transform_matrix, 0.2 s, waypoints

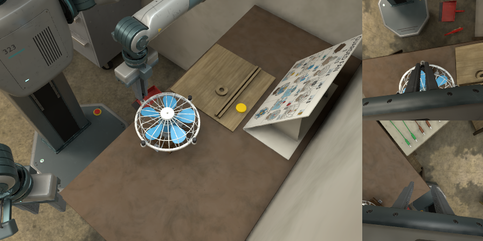R 510 -270 238, 0 0 -100, -72 -70 0, 51. L 415 144 161, 0 0 -100, 2 100 0, 13. Base. Camera 841 -210 952, -29 40 -87, 78 63 3
right matrix: 0.698 -0.716 0.000 0.510 -0.716 -0.698 0.002 -0.270 -0.001 -0.002 -1.000 0.238; gripper: 0.051
left matrix: -1.000 0.020 -0.002 0.415 0.020 1.000 -0.002 0.144 0.002 -0.002 -1.000 0.161; gripper: 0.013
base: 0.000 0.000 0.000

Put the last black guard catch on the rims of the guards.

right matrix: 0.698 -0.716 0.000 0.510 -0.716 -0.698 0.001 -0.270 0.000 -0.001 -1.000 0.238
left matrix: -1.000 0.020 0.008 0.411 0.020 1.000 -0.007 0.145 -0.008 -0.006 -1.000 0.148; gripper: 0.000
